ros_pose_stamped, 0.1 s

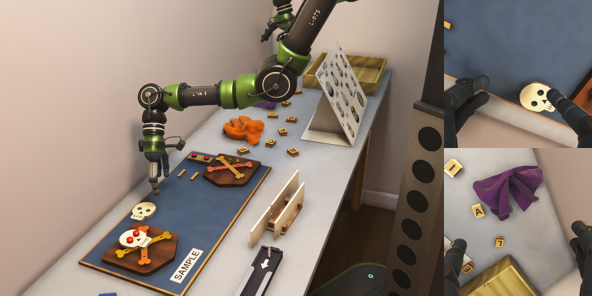R 736 -134 239, 31 4 -95, 94 12 31, 126, tips 0 -75 146, 12 74 147, -12 74 147. L 381 615 89, 0 -1 -100, -78 63 -1, 71, tips 0 45 146, 12 -43 147, -12 -44 147. Base. Camera -636 1065 815, 72 -48 -50, -57 -82 -4
right_pose: {position: {x: 0.7364, y: -0.1338, z: 0.2393}, orientation: {x: 0.655, y: 0.740, z: 0.116, w: 0.104}}
right_gripper: {position: 0.1261}
right_thumb: {thumb_x: 0.0000, thumb_y: -0.0748, thumb_z: 0.1456}
right_index: {index_x: 0.0115, index_y: 0.0736, index_z: 0.1467}
right_middle: {middle_x: -0.0115, middle_y: 0.0736, middle_z: 0.1467}
left_pose: {position: {x: 0.3812, y: 0.6145, z: 0.0893}, orientation: {x: 0.432, y: -0.902, z: 0.004, w: 0.002}}
left_gripper: {position: 0.0715}
left_thumb: {thumb_x: 0.0000, thumb_y: 0.0449, thumb_z: 0.1456}
left_index: {index_x: 0.0115, index_y: -0.0434, index_z: 0.1468}
left_middle: {middle_x: -0.0115, middle_y: -0.0439, middle_z: 0.1465}
base: {forward: 0.0000, left: 0.0000, turn_left: 0.000}

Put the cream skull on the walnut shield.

right_pose: {position: {x: 0.7369, y: -0.1333, z: 0.2393}, orientation: {x: 0.655, y: 0.740, z: 0.116, w: 0.104}}
left_pose: {position: {x: 0.3809, y: 0.6450, z: 0.0840}, orientation: {x: 0.231, y: -0.973, z: -0.001, w: 0.002}}
left_gripper: {position: 0.0717}
left_thumb: {thumb_x: 0.0000, thumb_y: 0.0452, thumb_z: 0.1456}
left_index: {index_x: 0.0115, index_y: -0.0437, index_z: 0.1470}
left_middle: {middle_x: -0.0115, middle_y: -0.0444, middle_z: 0.1465}
